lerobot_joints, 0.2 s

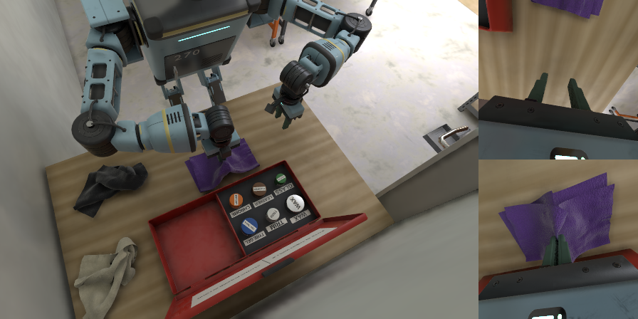R joints 110 28 -90 107 -97 88 -101, 461 -82 882, 1 1 -100, 1 100 1, 4. L joints 111 41 -83 117 88 -95 -15, 439 160 929, -1 0 -100, -100 0 1, 41. Torso joints 404. Base. Camera 840 -246 1690, -38 24 -89, 44 89 5
{"right_j1.pos": 110.2, "right_j2.pos": 27.7, "right_j3.pos": -89.9, "right_j4.pos": 106.7, "right_j5.pos": -97.0, "right_j6.pos": 88.0, "right_j7.pos": -100.6, "right_grip.pos": 3, "left_j1.pos": 111.2, "left_j2.pos": 41.1, "left_j3.pos": -83.0, "left_j4.pos": 116.7, "left_j5.pos": 88.0, "left_j6.pos": -95.0, "left_j7.pos": -14.8, "left_grip.pos": 37, "t1.pos": 403.8, "forward.pos": 0.0, "left.pos": 0.0, "turn_left.pos": 0.0}

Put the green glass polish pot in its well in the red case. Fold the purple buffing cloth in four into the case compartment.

{"right_j1.pos": 111.6, "right_j2.pos": 27.7, "right_j3.pos": -88.8, "right_j4.pos": 106.9, "right_j5.pos": -95.3, "right_j6.pos": 89.4, "right_j7.pos": -100.5, "right_grip.pos": 5, "left_j1.pos": 111.2, "left_j2.pos": 41.1, "left_j3.pos": -83.0, "left_j4.pos": 116.7, "left_j5.pos": 88.0, "left_j6.pos": -95.0, "left_j7.pos": -14.9, "left_grip.pos": 37, "t1.pos": 403.8, "forward.pos": 0.1, "left.pos": 0.0, "turn_left.pos": 0.0}
